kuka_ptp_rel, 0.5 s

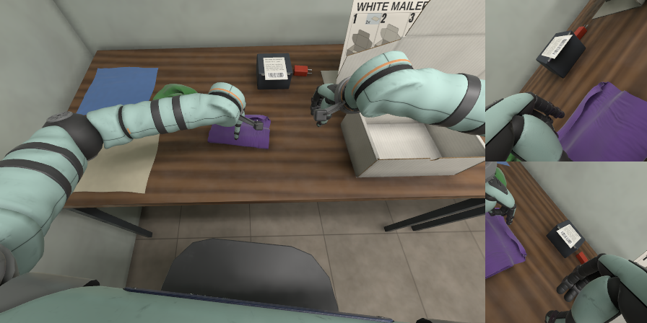R joints 70 62 -61 125 76 -91 96, 477 -136 173, -1 0 -100, 98 20 0, 23, tips 13 21 104, 18 57 106, 3 57 105. L joints 62 36 -64 102 57 -94 100, 526 62 65, 0 1 -100, -100 7 0, 60, tips 12 10 103, 13 -88 104, 5 -37 62. Torso joints 239. Base. Head 6 54. Camera 131 7 565, 47 6 -88, 10 -100 -1

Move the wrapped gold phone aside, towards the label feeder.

R: GRIP(22.7)
L: PTP_REL {A1 -3.20, A2 -1.46, A3 -3.26, A4 -3.44, A5 -7.78, A6 6.70, A7 -0.89}
L: GRIP(60.3)
